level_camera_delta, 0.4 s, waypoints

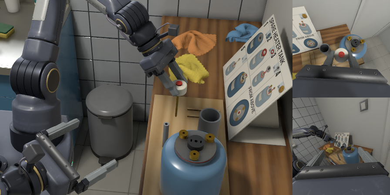R -98 600 539, 70 14 70, 67 21 -71, 110. L 101 701 849, 57 76 -31, -48 0 -88, 43. Base. Camera 1773, 1 66 75, 100 -2 0

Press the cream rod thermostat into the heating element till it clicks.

R500500499500500500500 L530465426499446500490 B500500500
